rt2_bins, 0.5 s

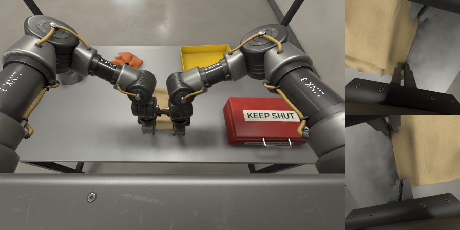R 408 -25 15, 7 0 -100, 100 0 7, 6. L 413 92 16, 7 -1 -100, -100 2 -7, 8. Base. Head 0 61. Camera 115 0 673, 49 0 -87, 0 -100 0

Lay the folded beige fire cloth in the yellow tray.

0 128 128 139 128 128 129 255 129 128 140 128 128 128 238 128 128 128 128 128
